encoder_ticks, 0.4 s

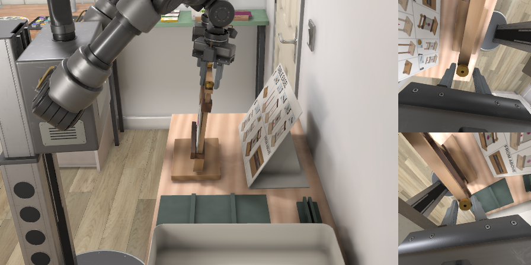R joints 138 5 -117 98 -59 53 -60, 450 -48 310, -14 1 -99, 89 -43 -13, 32. L joints 141 11 -122 103 -59 51 84, 456 113 311, -13 1 -99, -99 9 13, 41. Torso joints 655. Base. Camera 350 -1348 840, 4 88 -47, 100 -7 -3
3617,2099,712,3159,1379,2646,1363,32,3647,2173,656,3218,1374,2631,3005,41,655,0,0,2048

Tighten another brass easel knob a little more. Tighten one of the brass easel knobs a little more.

3621,2100,711,3155,1376,2653,1362,44,3656,2170,645,3213,1382,2642,3002,44,655,0,0,2048
